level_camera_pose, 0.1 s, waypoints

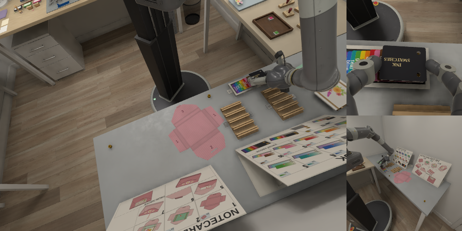R 320 665 486, -26 73 63, 94 3 35, 68, tips 0 -47 176, 30 108 169, 0 44 178, -30 109 169. Base. Camera 1516, -14 90 41, 99 16 0
R580666372474573563594503535068t500500500i500500500m500500500r500500500 B500500500

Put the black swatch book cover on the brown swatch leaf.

R580668372474573563594503535054t500503500m500495500r500501500 B501500499
